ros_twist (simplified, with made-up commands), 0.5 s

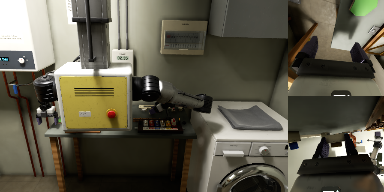R 513 -309 41, 34 73 -59, -90 43 0, 46. L 327 394 55, 0 0 -100, 0 -100 0, 94. Base. Camera -829 -147 698, 93 -7 -37, -6 -100 2

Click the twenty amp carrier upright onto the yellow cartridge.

right_twist: {linear: {x: -0.001, y: -0.002, z: -0.016}, angular: {x: 0.09, y: -0.04, z: 0.00}}
right_gripper: {position: 0.036}
left_twist: {linear: {x: 0.000, y: 0.000, z: 0.000}, angular: {x: 0.00, y: 0.00, z: 0.00}}
left_gripper: {position: 0.094}
cmd_vel: {linear: {x: 0.000, y: 0.000}, angular: {z: 0.000}}
